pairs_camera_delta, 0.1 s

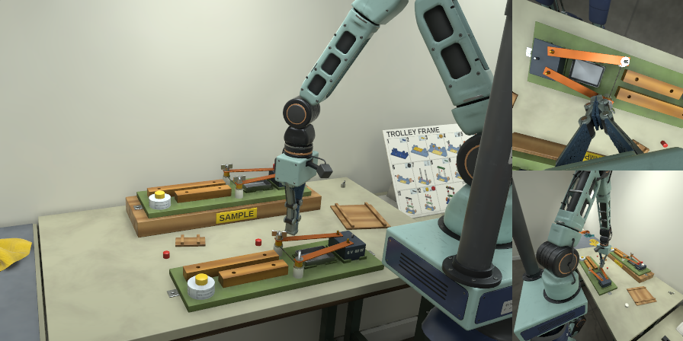R 85 132 1197, -5 93 36, -54 27 -80, 0. Base. Camera 627, 4 -94 -35

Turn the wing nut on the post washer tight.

position x=-11 y=+8 z=-22 rotation rx=-0.1 ry=+0.0 rz=-0.2 | base forward=+0 left=+0 turn_left=+0.0
